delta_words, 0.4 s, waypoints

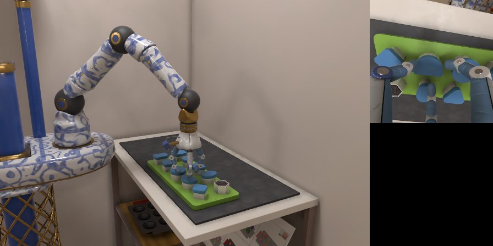R 11 459 1026, -1 100 -1, -10 1 99, 54, tips 0 -34 146, 31 18 145, -30 18 145. Base. Camera 542, 0 27 96, 100 0 0

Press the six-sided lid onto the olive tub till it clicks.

R left 2 up 4 away 89 ccw 1 open 4t500498500i502501501m498501501 B500500500
